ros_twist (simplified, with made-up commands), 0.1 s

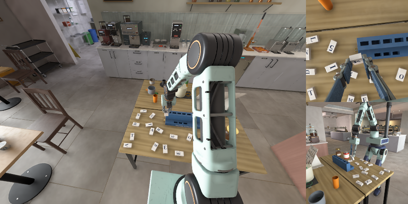R 549 104 184, 22 0 -97, 15 -99 4, 31. Base. Camera 1 145 822, 70 9 -71, 13 -99 0

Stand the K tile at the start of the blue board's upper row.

twist: {linear: {x: 0.104, y: -0.090, z: -0.004}, angular: {x: 0.32, y: -0.39, z: -0.43}}
gripper: {position: 0.021}
cmd_vel: {linear: {x: 0.000, y: 0.000}, angular: {z: 0.00}}
